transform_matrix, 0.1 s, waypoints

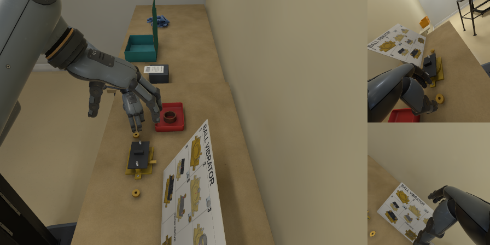R 482 -148 474, 0 0 -100, 100 0 0, 96, tips 17 -13 122, 29 106 123, 6 107 125, -18 107 121. L 437 242 77, 0 0 -100, -32 95 0, 43, tips 16 -17 124, 26 -77 125, 6 -77 124, -13 -40 66. Base. Camera 551 -531 778, 9 73 -68, 99 -13 -1
right matrix: 0.000 1.000 0.000 0.482 1.000 0.000 0.001 -0.148 0.001 0.000 -1.000 0.474; gripper: 0.096; thumb: 0.017 -0.013 0.122; index: 0.029 0.106 0.123; middle: 0.006 0.107 0.125; ring: -0.018 0.107 0.121
left matrix: -0.947 -0.322 -0.001 0.437 -0.322 0.947 -0.005 0.242 0.003 -0.004 -1.000 0.077; gripper: 0.043; thumb: 0.016 -0.017 0.124; index: 0.026 -0.077 0.125; middle: 0.006 -0.077 0.124; ring: -0.013 -0.040 0.066
base: 0.000 0.000 0.000

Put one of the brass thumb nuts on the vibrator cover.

right matrix: 0.000 1.000 0.000 0.483 1.000 0.000 0.000 -0.148 0.000 0.000 -1.000 0.474
left matrix: -0.947 -0.322 -0.002 0.437 -0.322 0.947 -0.005 0.243 0.003 -0.004 -1.000 0.063; gripper: 0.042; thumb: 0.016 -0.016 0.123; ring: -0.013 -0.041 0.066
base: 0.000 0.000 -0.001
